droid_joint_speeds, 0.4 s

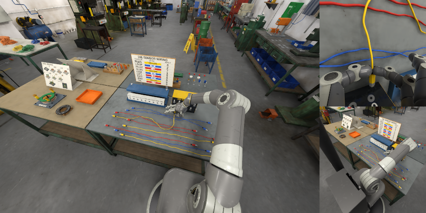R joints 9 64 30 80 -13 41 -96, 693 229 39, 2 43 -90, -3 90 42, 0, tips 0 -14 157, 30 94 176, 0 10 159, -30 98 175. Torso joints 841. Base. Camera 16 179 889, 64 19 -74, 29 -96 0

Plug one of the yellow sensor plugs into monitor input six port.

[-0.04, 0.07, -0.01, -0.21, -0.04, 0.15, -0.05, 1.00, 0.000, 0.000, 0.000, 0.000, 0.000, 0.000, 0.000, 0.000, 0.000, 0.000, 0.000, 0.000, 0.000, 0.000, 0.000, 0.000]
